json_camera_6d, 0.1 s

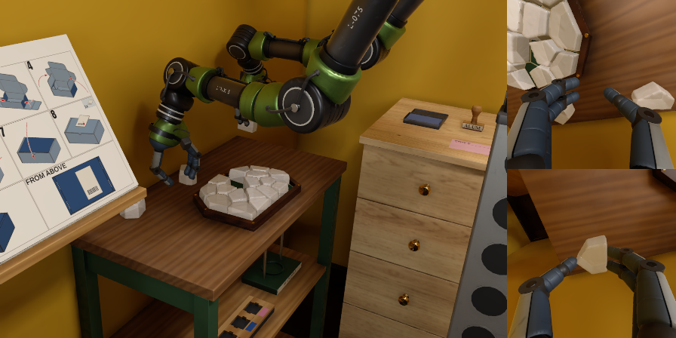R -11 -149 1625, -11 93 34, -57 22 -79, 40, tips 0 -29 145, 12 28 147, -12 28 147. L -174 16 1292, 14 84 52, -82 39 -41, 35, tips 0 26 145, 12 -26 147, -12 -25 147. Base. Camera 641, 4 -91 -42
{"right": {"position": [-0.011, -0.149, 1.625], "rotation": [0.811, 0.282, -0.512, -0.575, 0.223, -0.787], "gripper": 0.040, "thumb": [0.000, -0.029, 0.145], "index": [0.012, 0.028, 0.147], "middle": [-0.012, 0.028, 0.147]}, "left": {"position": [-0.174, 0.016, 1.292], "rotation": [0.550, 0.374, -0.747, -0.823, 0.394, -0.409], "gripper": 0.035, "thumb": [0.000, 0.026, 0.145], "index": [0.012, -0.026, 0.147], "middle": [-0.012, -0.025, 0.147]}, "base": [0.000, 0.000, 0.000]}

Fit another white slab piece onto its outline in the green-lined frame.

{"right": {"position": [0.011, -0.128, 1.566], "rotation": [0.392, 0.444, -0.806, -0.862, -0.129, -0.490], "gripper": 0.026, "thumb": [0.000, -0.019, 0.143], "index": [0.012, 0.021, 0.145], "middle": [-0.012, 0.021, 0.145]}, "left": {"position": [-0.252, 0.033, 1.268], "rotation": [0.686, 0.326, -0.650, -0.727, 0.315, -0.610], "gripper": 0.035, "thumb": [0.000, 0.026, 0.146], "index": [0.012, -0.026, 0.147], "middle": [-0.012, -0.025, 0.147]}, "base": [0.000, 0.000, 0.000]}
